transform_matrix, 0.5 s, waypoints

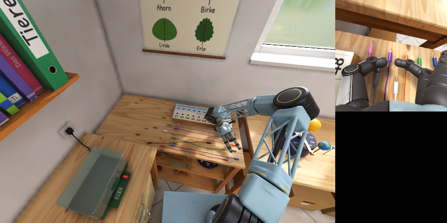R 641 -263 30, -19 -69 -70, -98 11 16, 17, tips 0 -21 158, 30 125 157, 0 18 160, -30 125 157. Base. Camera 21 207 933, 70 4 -72, 5 -100 0
matrix: 0.031 -0.982 -0.188 0.641 -0.716 0.110 -0.689 -0.263 0.697 0.156 -0.700 0.030; gripper: 0.017; thumb: 0.000 -0.021 0.158; index: 0.030 0.125 0.157; middle: 0.000 0.018 0.160; ring: -0.030 0.125 0.157
base: 0.000 0.000 0.000

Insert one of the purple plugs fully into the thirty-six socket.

matrix: 0.038 -0.982 -0.183 0.638 -0.716 0.101 -0.691 -0.277 0.697 0.157 -0.699 0.010; middle: 0.000 0.019 0.160
